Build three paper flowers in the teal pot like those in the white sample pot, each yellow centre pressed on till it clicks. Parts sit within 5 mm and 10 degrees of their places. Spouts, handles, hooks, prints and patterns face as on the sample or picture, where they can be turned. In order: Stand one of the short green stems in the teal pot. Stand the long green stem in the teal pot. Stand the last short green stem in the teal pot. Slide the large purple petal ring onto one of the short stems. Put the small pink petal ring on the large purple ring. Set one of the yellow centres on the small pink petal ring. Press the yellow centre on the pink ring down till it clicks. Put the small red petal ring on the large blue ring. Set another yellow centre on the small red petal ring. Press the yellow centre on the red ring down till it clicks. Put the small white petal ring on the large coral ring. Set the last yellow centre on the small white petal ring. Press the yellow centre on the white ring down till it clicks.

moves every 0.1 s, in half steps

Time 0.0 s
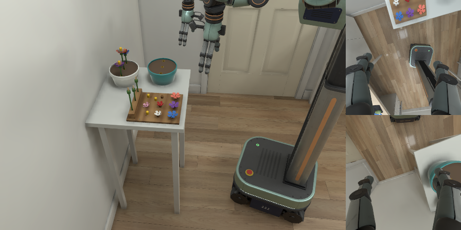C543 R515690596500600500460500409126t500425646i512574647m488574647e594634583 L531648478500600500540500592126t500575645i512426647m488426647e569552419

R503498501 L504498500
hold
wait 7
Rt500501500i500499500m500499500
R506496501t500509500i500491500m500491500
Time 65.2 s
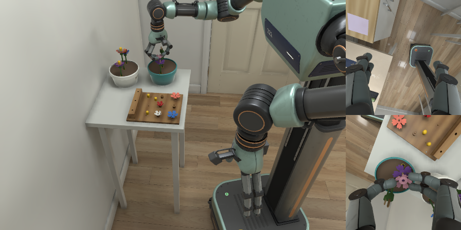C543 R480692548500600500412500453022t500478629i512517630m488518630e557641564 L535648346500600500481500598126t500575645i512426647m488426647e600552319

R507512496
hold
hold
hold
R501502502
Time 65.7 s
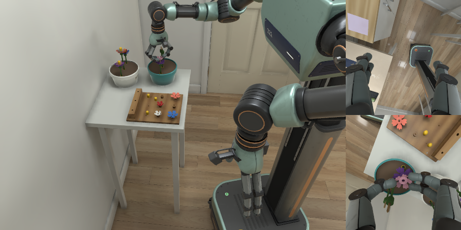C543 R480693548500600500412500453022t500478629i512517630m488518630e558642563 L535648346500600500481500598126t500575645i512426647m488426647e600552319

R501506502
R501512502
R503514501
Rt500500499i500501500m500501500
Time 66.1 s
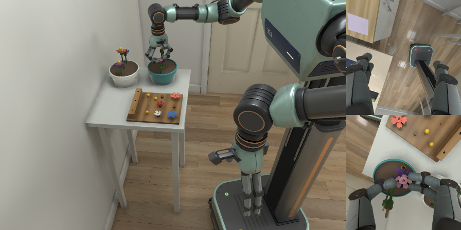C543 R480696548500600500412500453022t500478629i512517630m488518630e558643562 L535648346500600500481500598126t500575645i512426647m488426647e600552319

R502502499t500497500i500505500m500505500
Rt500495500i500508500m500508500
Ri500508500m500507500
hold
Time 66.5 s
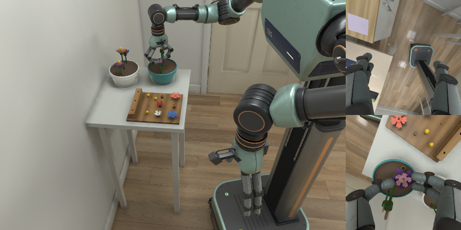C543 R480696548500600500412500453033t500474629i512524630m488525631e558643562 L535648346500600500481500598126t500575645i512426647m488426647e600552319

hold
R503498501
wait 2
R503484501
R501470497500498500500t500505500i500496500m500496500
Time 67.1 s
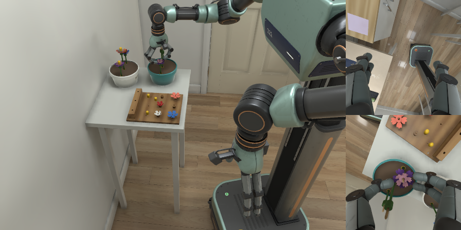C543 R480695548500600500412500453035t500473629i512526630m488526631e558643563 L535648346500600500481500598126t500575645i512426647m488426647e600552319

R495472477500486500500t500506500i500495500m500495500
R489482453500474500500m500495500
R484498425500470500500i500495500m500495500
R479510407500472500500i500496500
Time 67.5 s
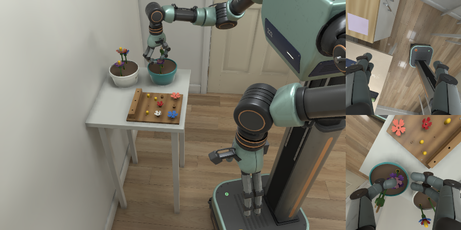C543 R478692541500600500418500442026t500479629i512522630m488521631e554647555 L536648347500600500481500598126t500575645i512426647m488426647e600552319

R476520397500474500500t500502500
R477524399500476500500t500500499m500498499
R478530401500478500500t500506496i500494497m500493497
R478536405500478500500t500501499i500498499m500498499
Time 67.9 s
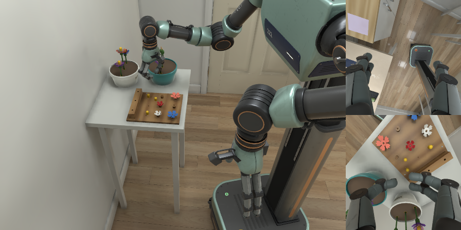C543 R472697517500600500432500427019t500481628i512517630m488517630e548658532 L535648346500600500481500598126t500575645i512426647m488426647e600552319

R478544408500478500500t500506498i500494498m500495498
R481552413501478502500t500498503i500503502m500503502
R483562423499478503500t500498502i500503502
R485566439498478501500
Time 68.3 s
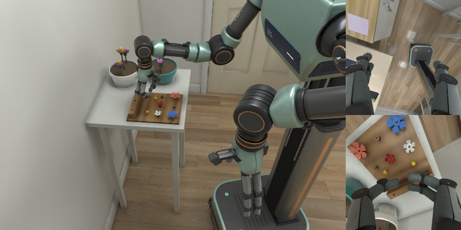C543 R468709498500600500445500416017t500482629i512516630m488516630e545661512 L535648346500600500481500598126t500575645i512426647m488426647e601552319

R491564459500478500500
R496556479501482502500
R500546493
R502530499498496501500
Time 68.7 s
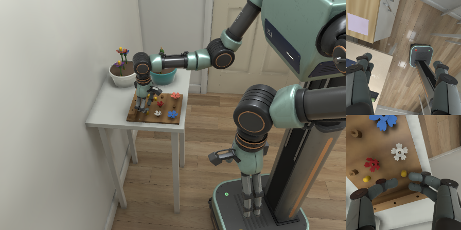C543 R466721492500600501456501410019t500481629i512518631m488517631e544660505 L535648346500600500481500598126t500575645i512426647m488426647e601552319

R501514502
hold
hold
hold
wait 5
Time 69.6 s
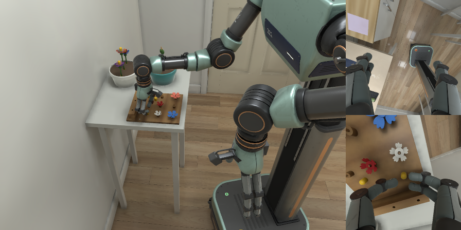C543 R466723492500600500457500410019t500481629i512518631m488518631e544660505 L535648346500600500481500598126t500575645i512426647m488426647e601552319

R502500503
hold
hold
hold
R501498502500492500500
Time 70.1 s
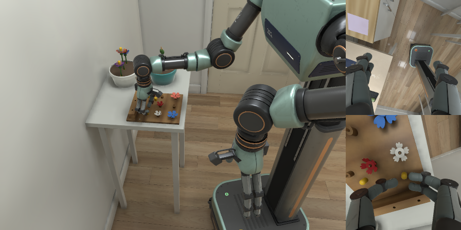C543 R466723492500600500457500410019t500481629i512518631m488518631e544660506 L535648346500600500481500598126t500575645i512426647m488426647e601552319

R504502502500486500500
R504514502500486500500
R504524502500488500500t500505500i500496500m500496500
R501522502t500506500i500495500m500495500
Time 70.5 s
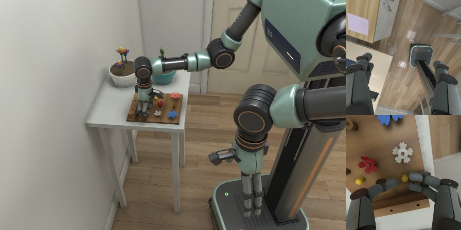C543 R466726492500600500465500406018t500482629i512517631m488517631e544660506 L535648346500600500481500598126t500575645i512426647m488426647e601552319

R501516502i500495500m500495500
R503508501t500504500i500495500m500495500
Rt500503500i500495500m500495500
Rt500503500i500495500m500495500
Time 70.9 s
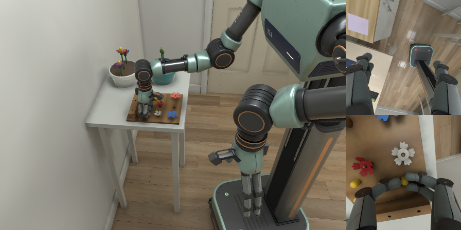C543 R466729492500600500466500406006t500488630i512511631m488511631e544660505 L535648346500600500481500598126t500575645i512426647m488426647e601552319

Rt500498500i500495500m500500499
R501498502i500497500
Rt500502499i500499499m500498499
hold
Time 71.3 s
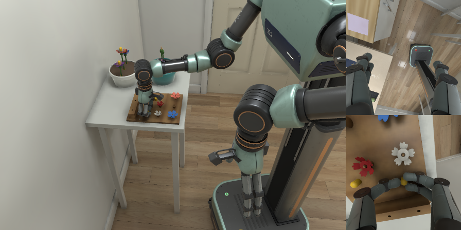C543 R466729492500600500466500406006t500486630i512508631m488511630e544660505 L535648346500600500481500598126t500575645i512426647m488426647e601552319

Rt500503499
Ri500499499m500497499
hold
R501496502
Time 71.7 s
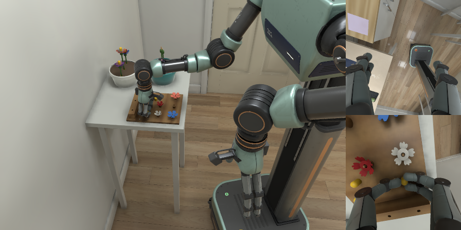C543 R466729492500600500466500406004t500488630i512508630m488510631e544660505 L535648346500600500481500598126t500575645i512426647m488426647e601552319

R501484502
R502466503500502500500
R504450507500512500500
R506436513500526500500
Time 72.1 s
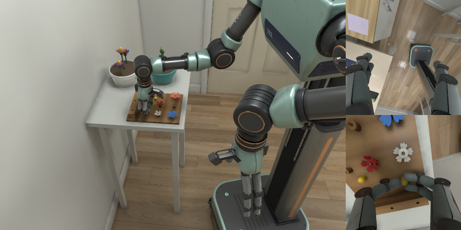C543 R466724493500600500465500406004t500488630i512508630m488509631e545661506 L535648346500600500481500598126t500575645i512426647m488426647e601552319

R510426534500538500500
R515420554500546500500
R520422570500548500500
R522424581500548500500
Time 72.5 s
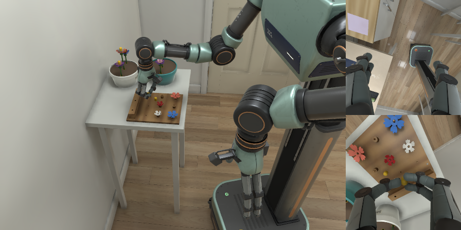C543 R469706502499600501436500423004t500488630i512508630m488509631e547661515 L535648346500600500481500598126t500575645i512426647m488426647e601552319

R524432587499544498500
R523438589499542498500
R524444591500540500500
R524448596500542500500
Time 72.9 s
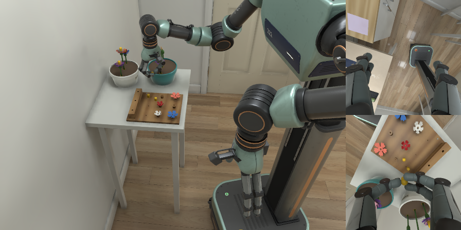C543 R474693521500600501415500447004t500488630i512508630m488509631e549656537 L535648346500600500481500598126t500575645i512426647m488426647e601552319

R524454596500544500500
R525458597500546500500
R526468595500552500500
R524480584497556499500
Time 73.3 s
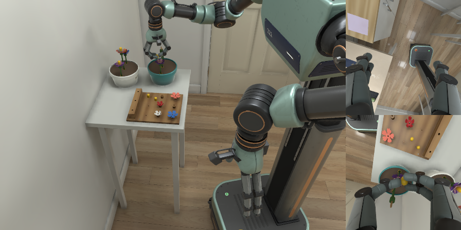C543 R479684542500600501402500479004t500488630i512508630m488509631e554643561 L535648346500600500481500598126t500575645i512426647m488426647e601552319

R518496562497552499500
R512510538500544500500
R505520516500528500500
R502522503500514500500
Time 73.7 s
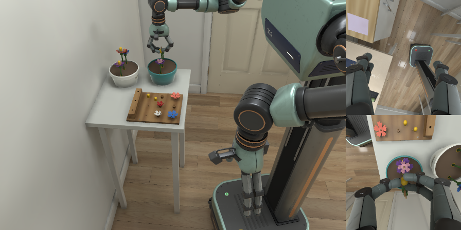C543 R481686551500600500401500510004t500488630i512508630m488509631e558635569 L536648347500600500481500598126t500575645i512426647m488426647e600552319

Ri500500501m500497498
R504504500
hold
R503498501
